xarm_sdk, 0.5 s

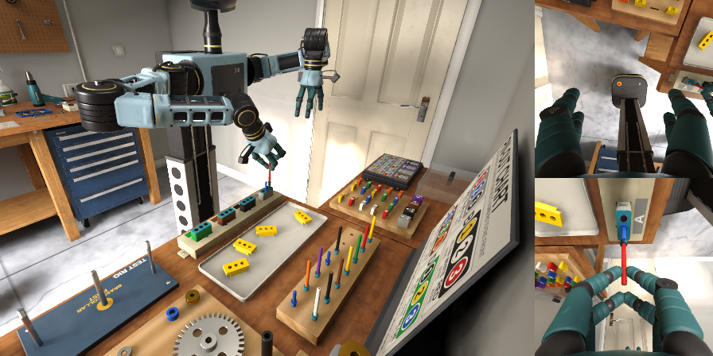R 382 -157 142, 10 57 -82, -98 18 0, 2, tips 19 -9 132, 19 9 132, -19 5 125, -19 -5 125. L 408 68 262, 0 0 -100, 0 -100 0, 112, tips 19 66 131, 19 -66 131, -19 -66 131, -19 66 131. Base. Camera 738 -850 482, -42 78 -46, 88 48 2
right.set_servo_cartesian([382.3, -157.1, 141.8, 179.7, 35.1, -100.6])
right.set_gripper_position(14)
right.move_thumb(18.9, -8.7, 132.1)
right.move_index(18.6, 9.4, 132.4)
right.move_middle(-18.6, 5.0, 125.4)
right.move_ring(-18.6, -5.3, 125.3)
left.set_servo_cartesian([407.5, 68.4, 261.5, -179.9, 0.1, 0.0])
left.set_gripper_position(850)
left.move_thumb(18.5, 66.1, 131.0)
left.move_index(18.6, -66.1, 131.0)
left.move_middle(-18.6, -66.1, 131.0)
left.move_ring(-18.6, 66.1, 131.0)
base.move(0.0, 0.0, 0.0)

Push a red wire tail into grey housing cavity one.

right.set_servo_cartesian([381.7, -156.8, 126.9, 179.7, 35.1, -100.7])
right.set_gripper_position(0)
right.move_thumb(18.9, -1.7, 129.2)
right.move_index(18.6, -4.0, 126.6)
right.move_middle(-18.6, -11.9, 114.4)
right.move_ring(-18.6, 11.6, 114.6)
left.set_servo_cartesian([407.3, 68.4, 261.6, -179.9, 0.1, 0.0])
